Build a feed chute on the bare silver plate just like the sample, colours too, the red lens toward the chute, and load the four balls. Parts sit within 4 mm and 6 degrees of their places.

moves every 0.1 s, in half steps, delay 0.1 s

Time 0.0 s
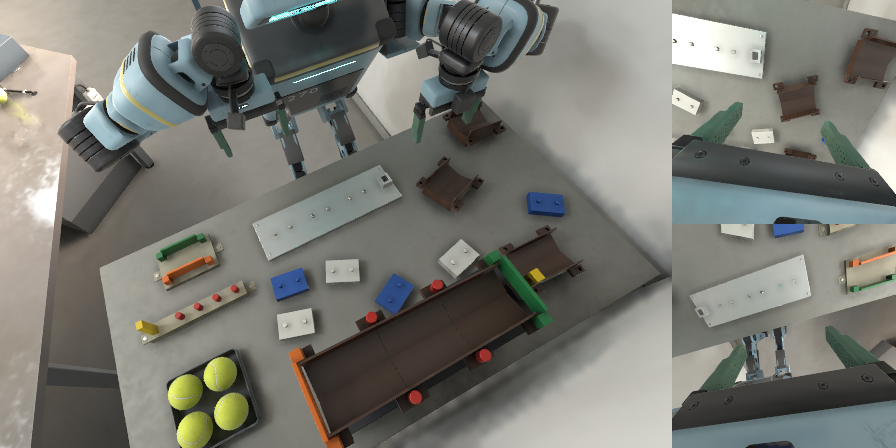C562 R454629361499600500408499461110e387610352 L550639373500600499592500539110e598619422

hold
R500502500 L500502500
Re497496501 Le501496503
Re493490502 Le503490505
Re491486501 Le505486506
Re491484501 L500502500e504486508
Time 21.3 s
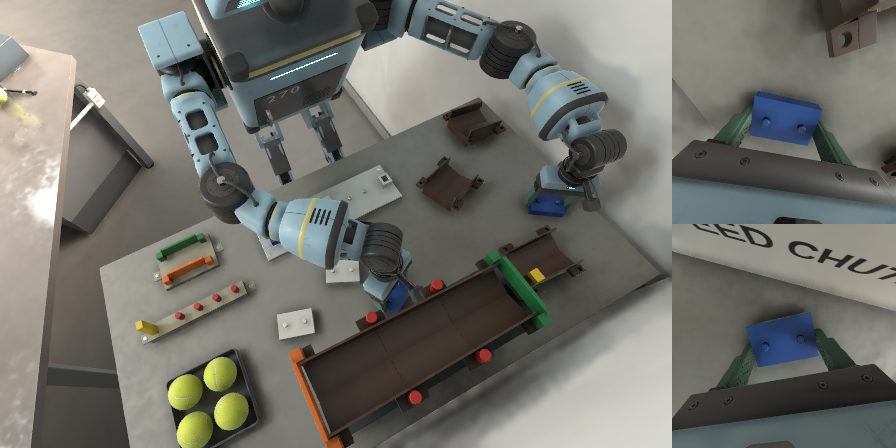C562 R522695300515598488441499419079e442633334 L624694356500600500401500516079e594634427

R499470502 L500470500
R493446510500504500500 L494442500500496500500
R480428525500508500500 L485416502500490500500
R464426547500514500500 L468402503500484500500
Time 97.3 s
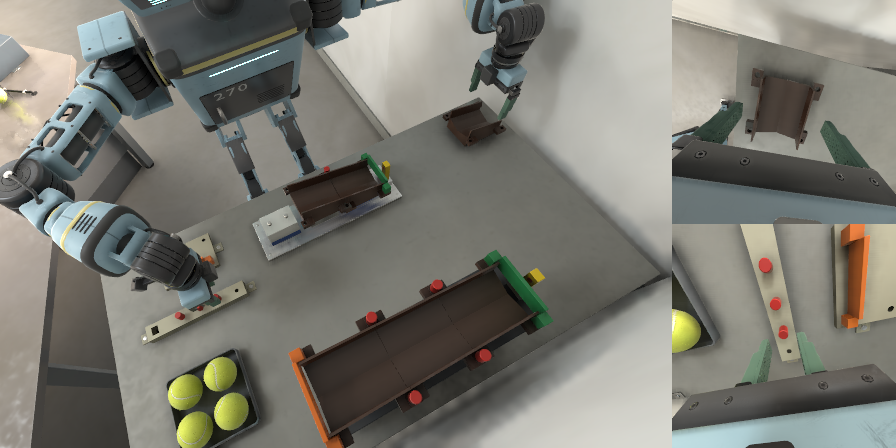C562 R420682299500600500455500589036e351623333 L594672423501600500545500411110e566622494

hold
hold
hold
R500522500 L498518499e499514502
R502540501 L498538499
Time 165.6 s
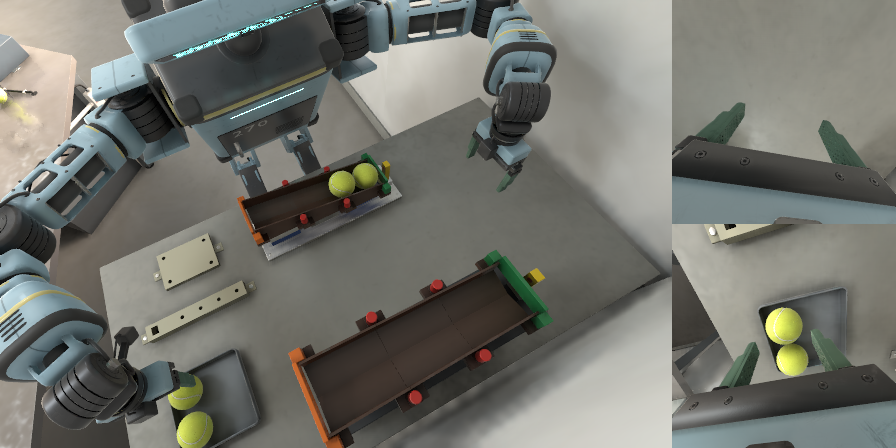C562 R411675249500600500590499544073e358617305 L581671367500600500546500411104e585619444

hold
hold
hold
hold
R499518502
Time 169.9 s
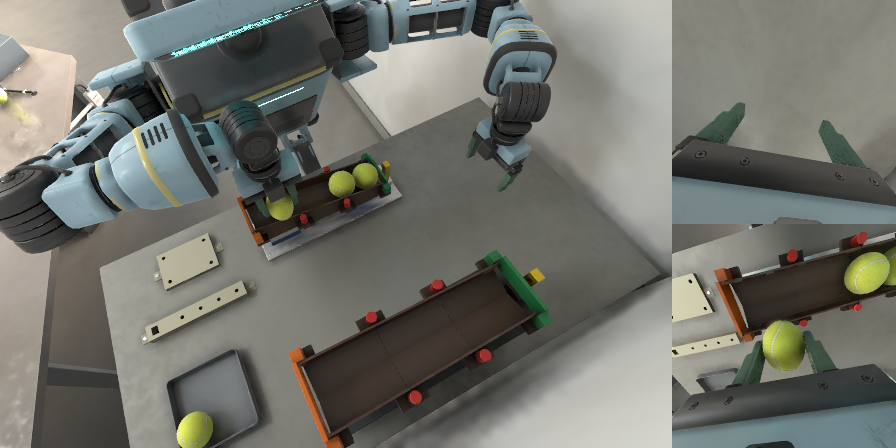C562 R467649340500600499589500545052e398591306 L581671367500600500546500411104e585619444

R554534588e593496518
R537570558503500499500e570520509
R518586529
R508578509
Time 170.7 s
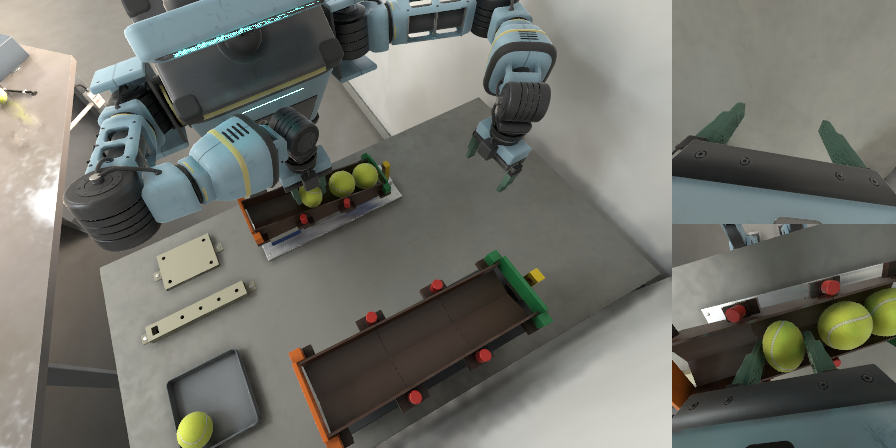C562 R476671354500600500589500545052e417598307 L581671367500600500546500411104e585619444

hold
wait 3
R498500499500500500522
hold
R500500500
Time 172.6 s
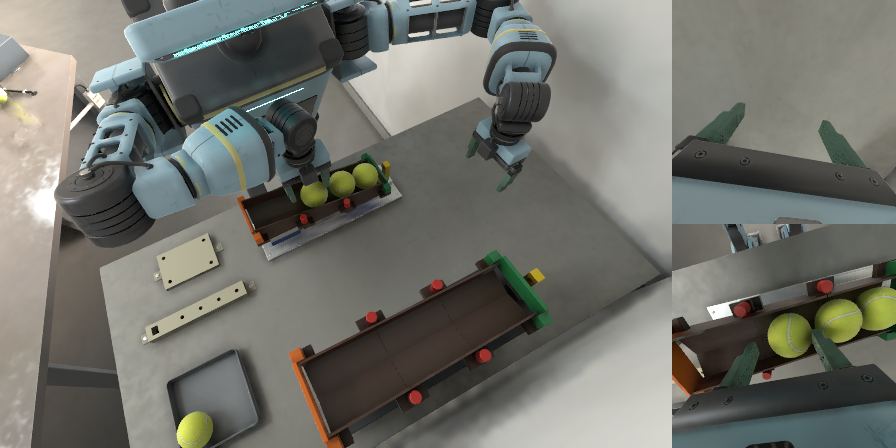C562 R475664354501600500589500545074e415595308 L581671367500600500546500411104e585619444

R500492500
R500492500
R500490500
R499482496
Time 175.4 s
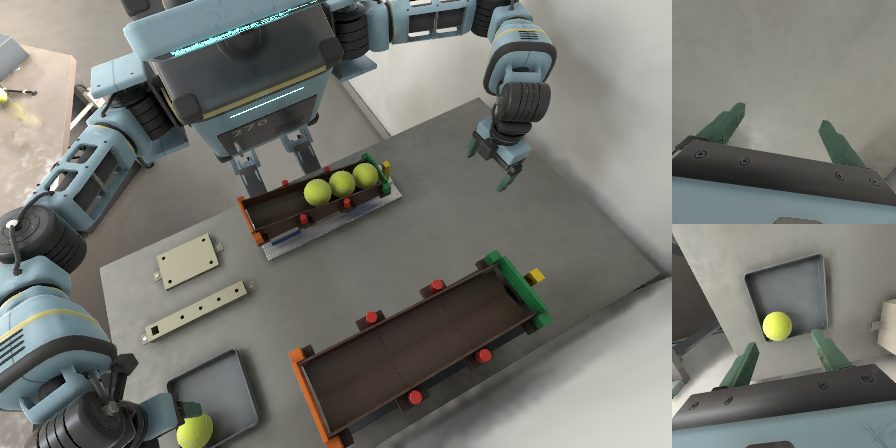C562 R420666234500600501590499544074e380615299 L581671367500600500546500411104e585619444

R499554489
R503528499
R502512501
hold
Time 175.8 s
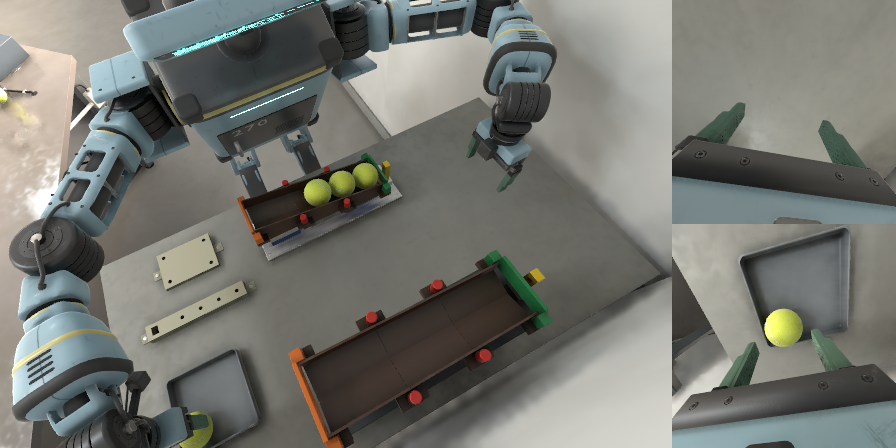C562 R419676232500600500590499544074e381619299 L581671367500600500546500411104e585619444

hold
hold
hold
R500518500
R499536502
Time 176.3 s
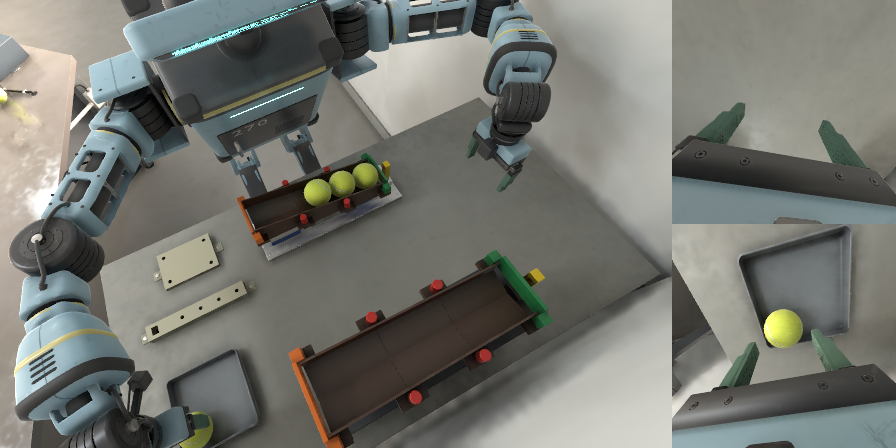C562 R420676232501600500590500544074e381619299 L581671367500600500546500411104e585619444

R499550502
R500552500
R500542500
R500530500
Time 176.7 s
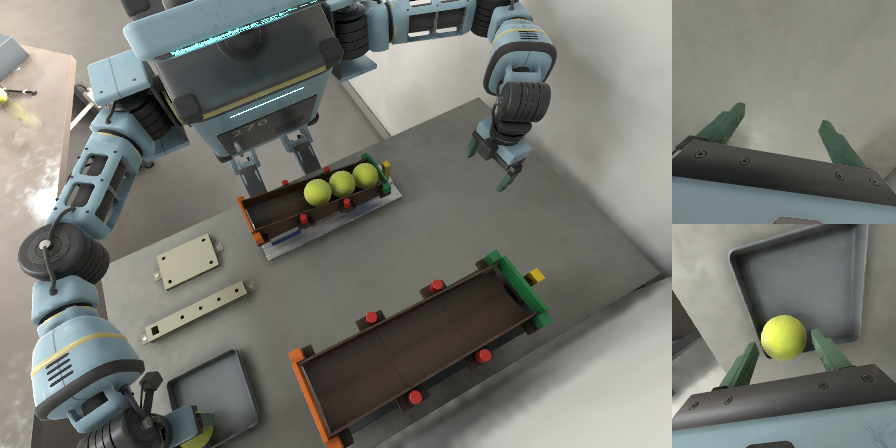C562 R419686232500600500590500544074e381623299 L581671367500600500546500411104e585619444

R500516500
hold
hold
hold
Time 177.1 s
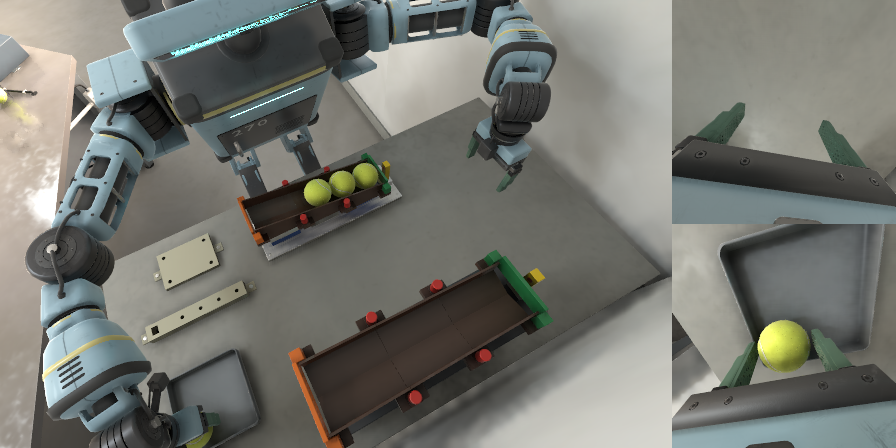C562 R419690232500600500590500545074e381625299 L581671367500600500546500411104e585619444

hold
R500500500500500500477
hold
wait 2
R500490500
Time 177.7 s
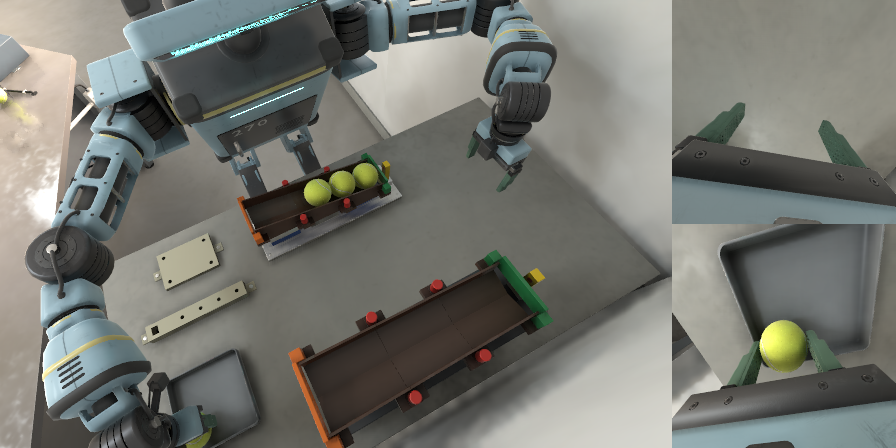C562 R419690232500600500590500545056e381625299 L581671367500600500546500411104e585619444

R500472500
R500448500
R501424503
R503404511e488446505
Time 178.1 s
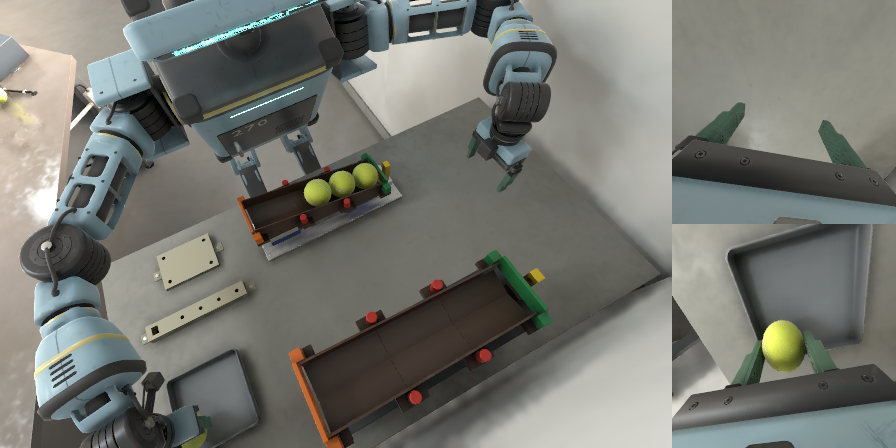C562 R419682232500600500590500545052e380620299 L581671367500600500546500411104e585619444

R506392521
R513392538
R522400557
R527418575
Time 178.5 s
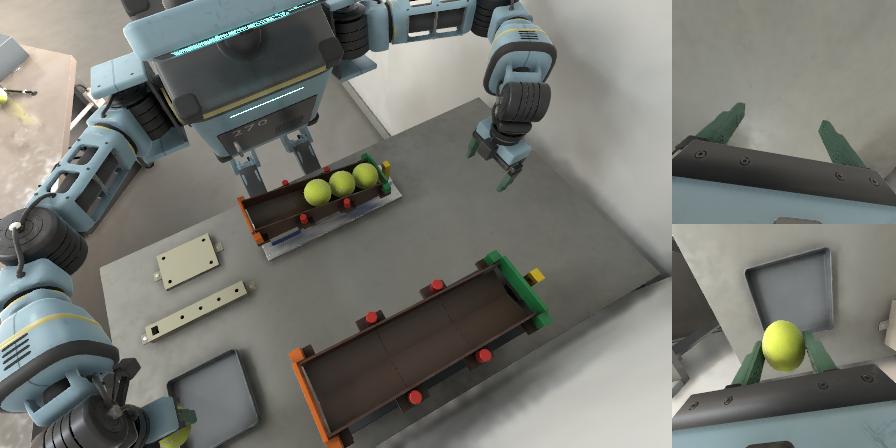C562 R422659239501600500590500544053e375609301 L581671367500600500546500411104e585619444

R534440592
R539464604
R541484611
R542496614
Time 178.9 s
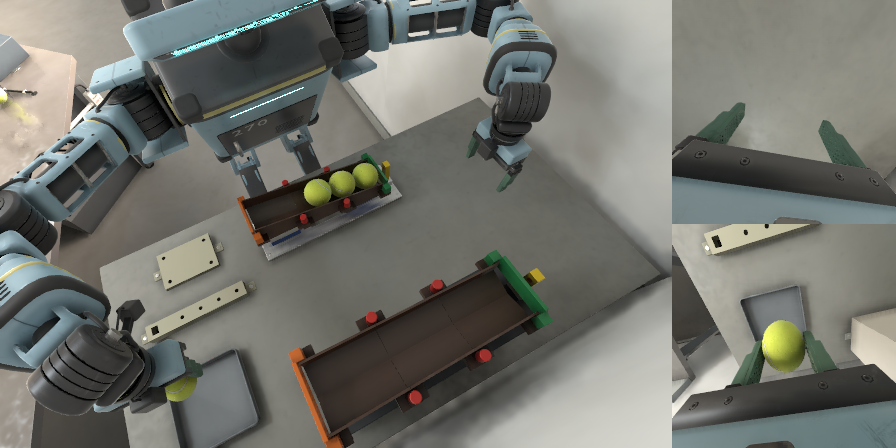C562 R429648259500600499590500544053e366604304 L581671367500600500546500411104e585619444

R542500614e485490508
R542502614e496486505
R542502614e503486503
R543500616502498501500e515482500
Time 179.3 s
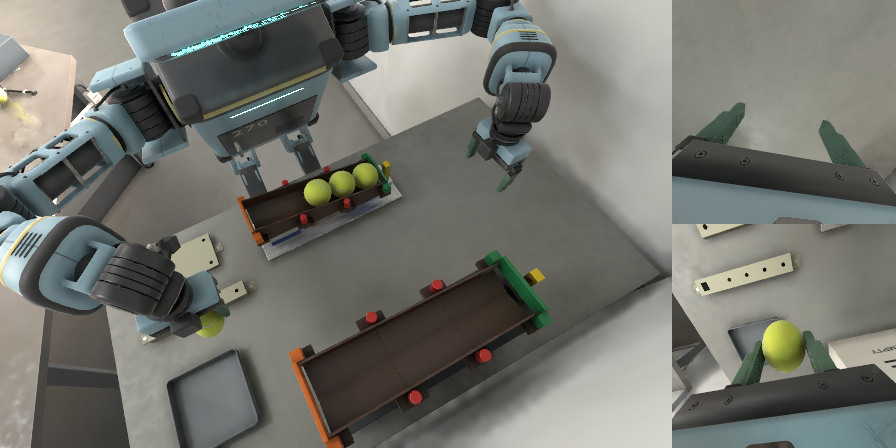C562 R438648283500600499590500544053e364601306 L581671367500600500546500411104e585619444

R543502616
R544502614
R544502614
R544502614
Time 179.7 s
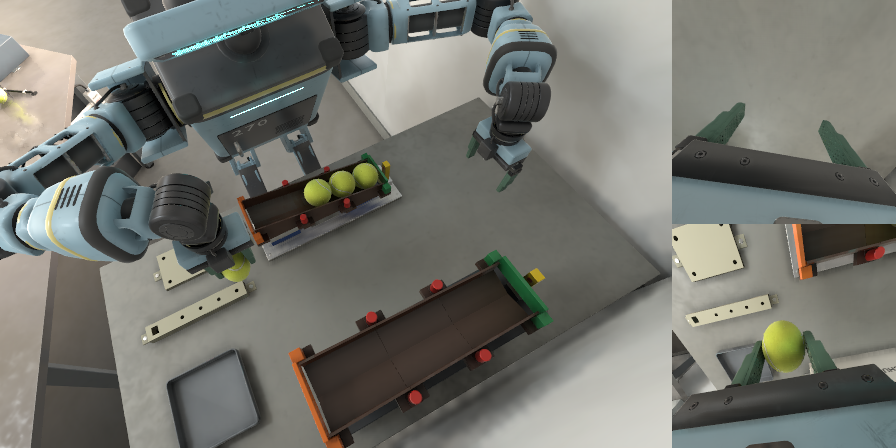C562 R447648308500600499589501545053e371597305 L581671367500600500546500411104e585619444

R543502616
R543504616e570466503
R544510614
R538530600
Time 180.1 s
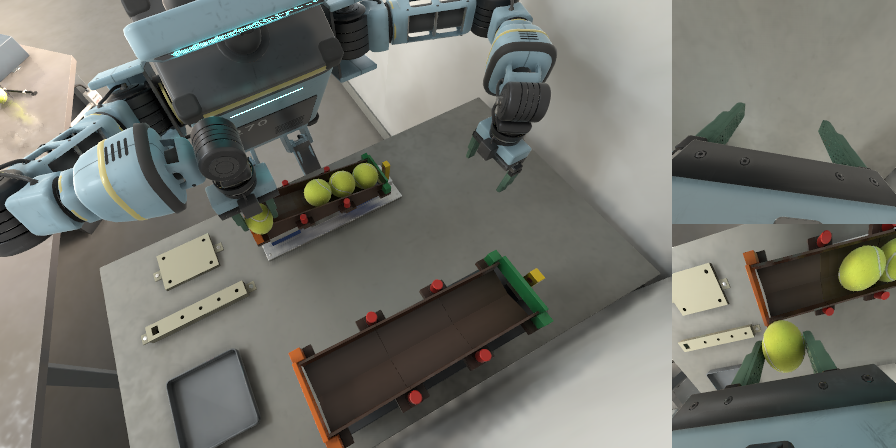C562 R454648329500600499589500545053e382592305 L581671367500600500546500411104e585619444

R529556576
R517572545
R509570519
R503554505
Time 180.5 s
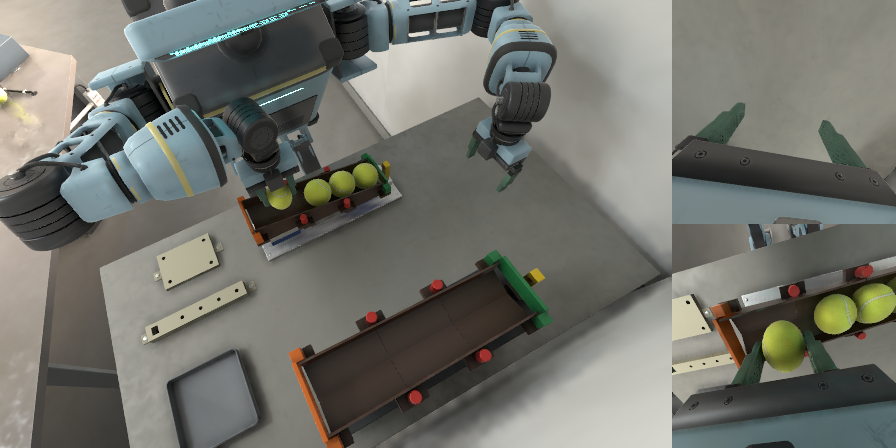C562 R461660346500600499589500545053e398594304 L581671367500600500546500411104e585619444

R499536502
R500522500
hold
hold
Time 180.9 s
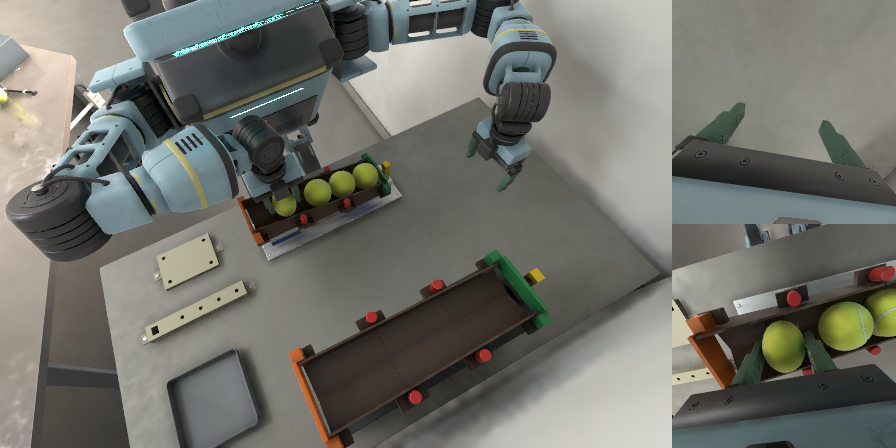C562 R461667347500600500589500545053e399597303 L581671367500600500546500411104e585619444

hold
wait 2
R500500500500500500521
hold
hold
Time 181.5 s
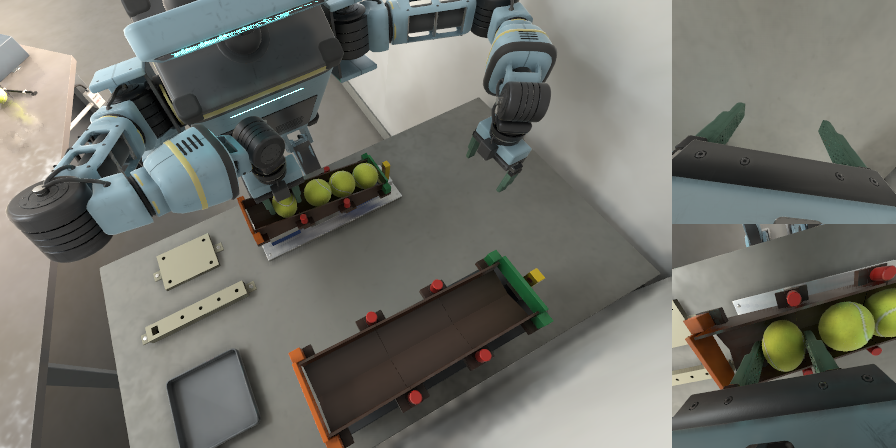C562 R461668347500600500589500545070e399597303 L581671367500600500546500411104e585619444

hold
hold
hold
hold
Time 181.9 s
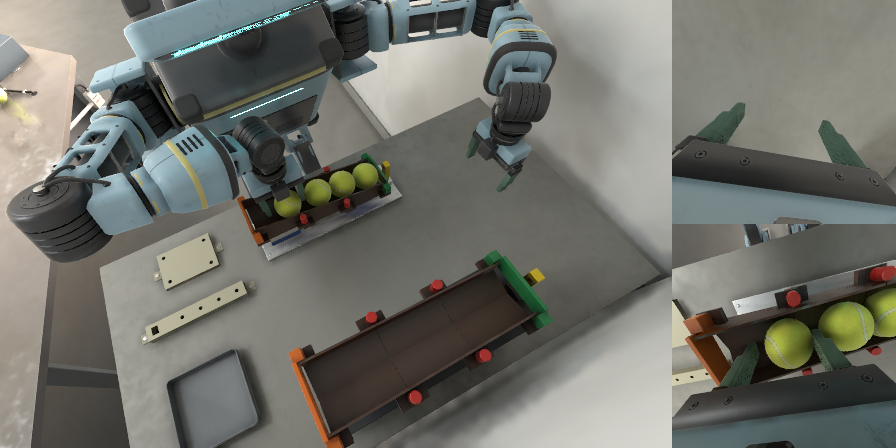C562 R461668347500600500589500545074e399597303 L581671367500600500546500411104e585619444

hold
R500492500
R500476500e494484505
R500468500e490478505
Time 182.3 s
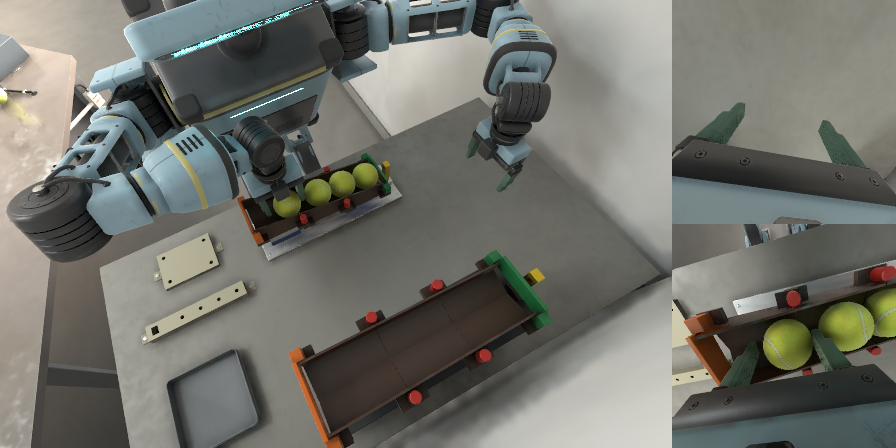C562 R461667347500600500589500545074e399597303 L581671367500600500546500411104e585619444

R500472500e494482506
R500482500
R500486500
R500490500
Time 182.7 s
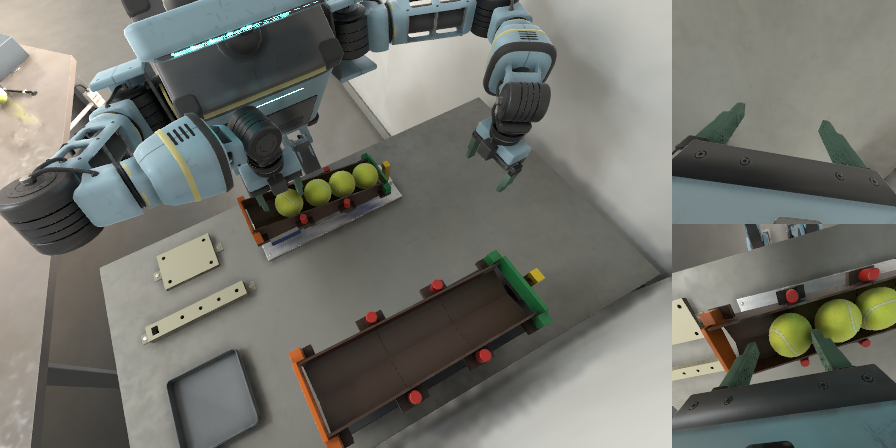C562 R461661347500600500589500545074e397594305 L581671367500600500546500411104e585619444

R500492500
R500492500
R500490500
R500480500
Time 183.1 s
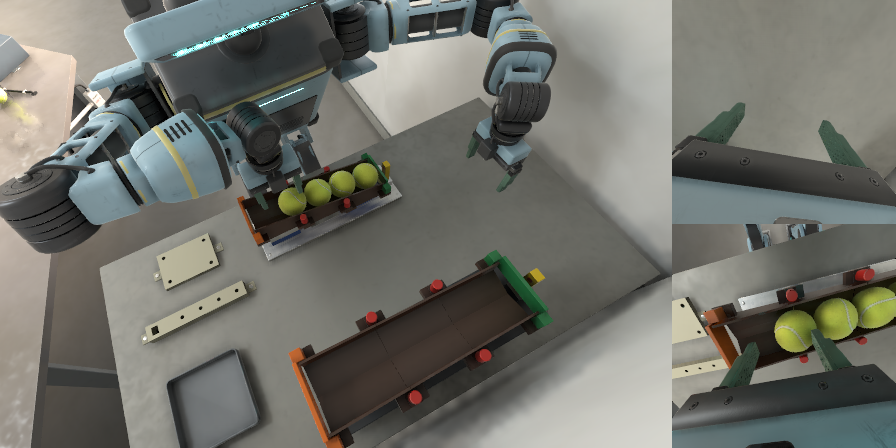C562 R461659347500600500589500545074e397593305 L581671367500600500546500411104e585619444

R501460503
R516438509
R538420520
R565428533
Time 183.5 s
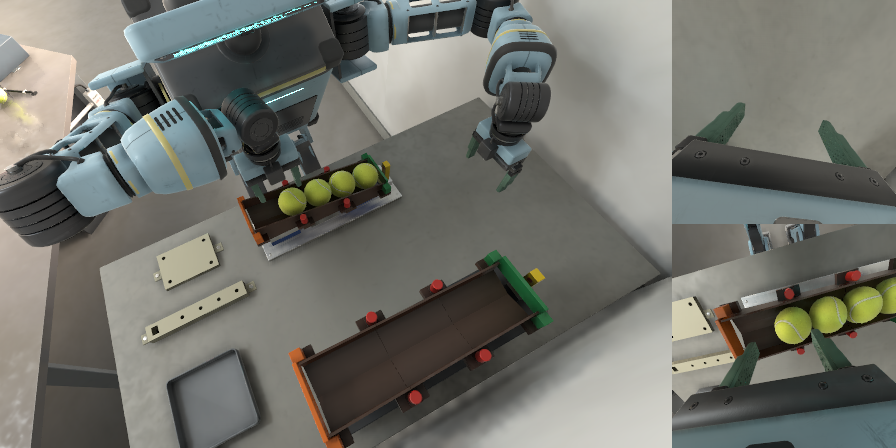C562 R463648348501600500589500545074e399586308 L581671367500600500546500411104e585619444

R591458545e593466537
R602492551e606482542
R598516549e603498540
R573530535e577510528
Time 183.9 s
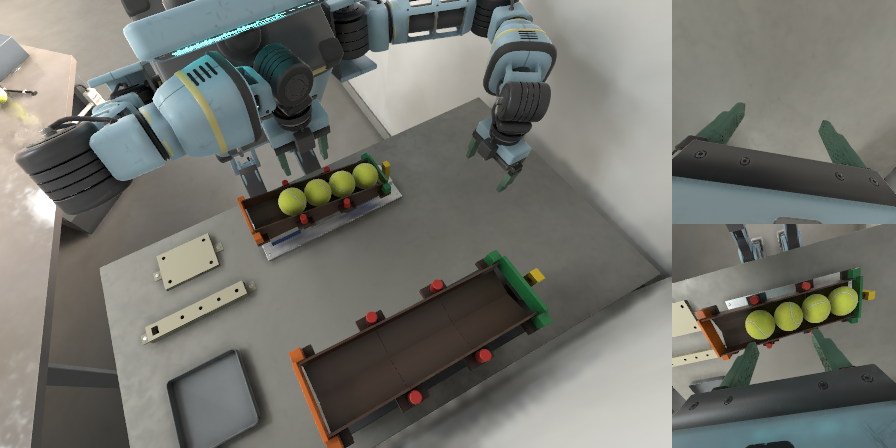C562 R480641356500600499589500545074e415582314 L581671367500600500546500411104e585619444

R536538518
R509534505
R501518498
hold
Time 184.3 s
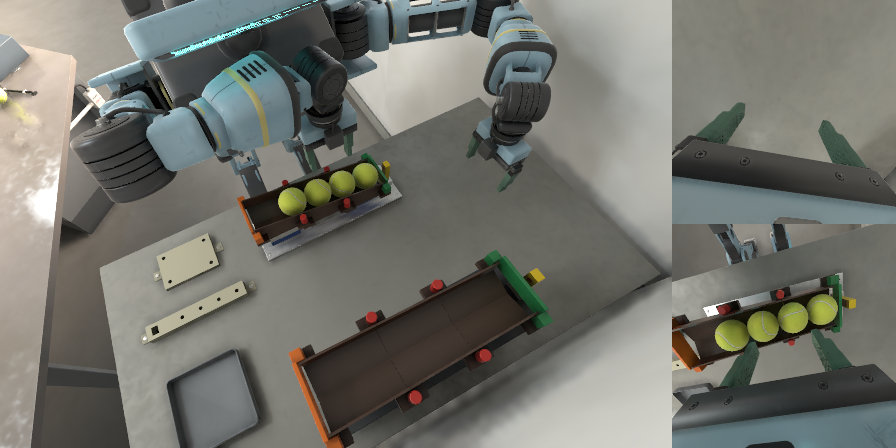C562 R489648361500600499589500545074e426584318 L581671367500600500546500411104e585619444

R500500500
hold
hold
hold
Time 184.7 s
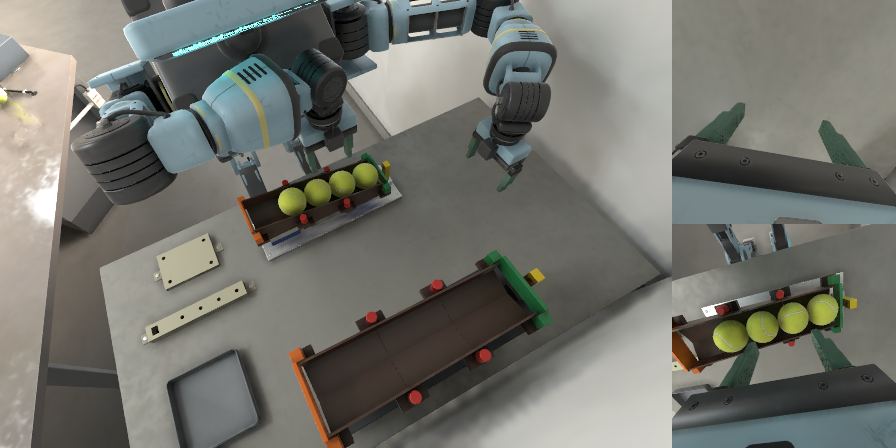C562 R490648361500600499589500545074e426585318 L581671367500600500546500411104e585619444

hold
hold
hold
hold
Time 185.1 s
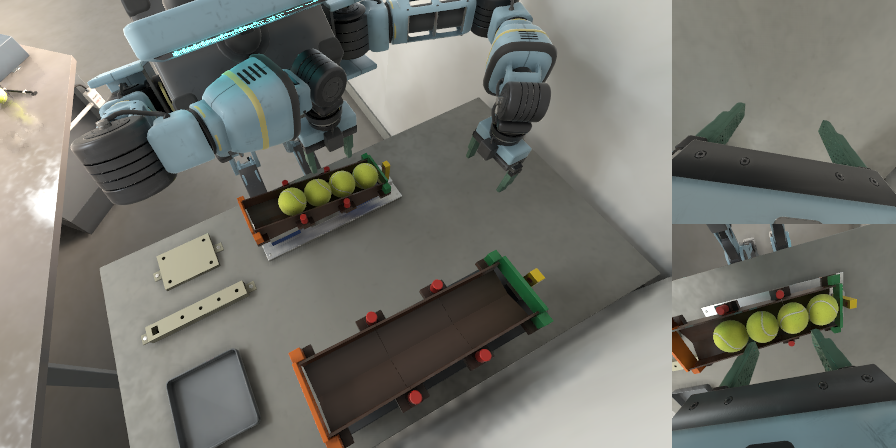C562 R490648361500600499589500545074e426585318 L581671367500600500546500411104e585619444

done
